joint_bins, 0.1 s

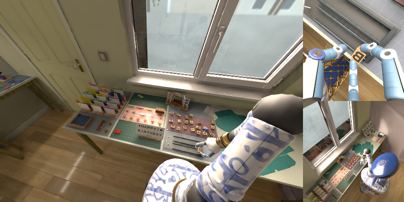R joints 28 30 -9 131 39 42 20, 336 -91 822, 0 44 -90, -1 -90 -44, 32, tips 0 -24 147, 21 12 147, -21 12 147. Torso joints 508. Base. Head 13 45. Camera 19 169 1535, 69 16 -71, 22 -97 0

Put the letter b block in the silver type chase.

128 129 129 128 129 127 127 31 128 128 128 128 128 128 128 128 128 128 128 128 128 128 128
